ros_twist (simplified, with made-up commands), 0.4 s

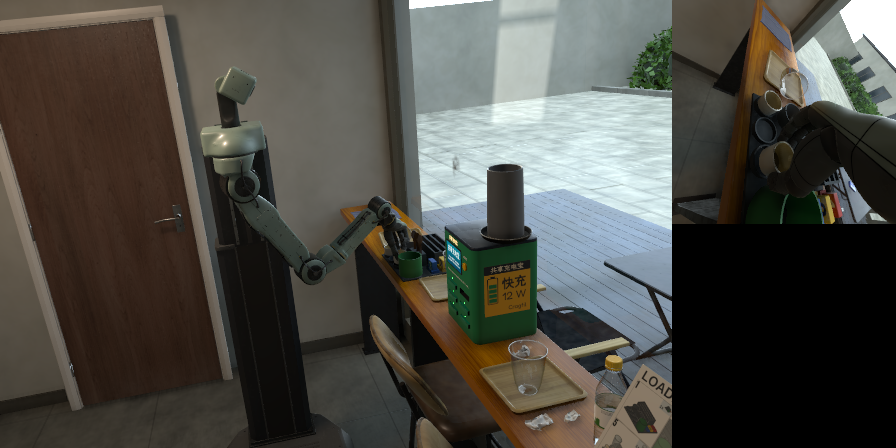R -125 574 69, 10 19 -98, -87 49 0, 48, tips 19 20 148, 31 87 149, 9 88 150, -13 51 69. Base. Camera 1877 29 881, -94 14 -31, 18 98 -11

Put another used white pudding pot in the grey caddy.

twist: {linear: {x: 0.000, y: -0.002, z: -0.009}, angular: {x: 0.02, y: -0.02, z: 0.00}}
gripper: {position: 0.033}
thumb: {thumb_x: 0.000, thumb_y: 0.000, thumb_z: 0.000}
index: {index_x: 0.000, index_y: 0.000, index_z: 0.000}
middle: {middle_x: 0.000, middle_y: 0.000, middle_z: 0.000}
ring: {ring_x: 0.000, ring_y: 0.000, ring_z: 0.000}
cmd_vel: {linear: {x: 0.000, y: 0.000}, angular: {z: 0.000}}
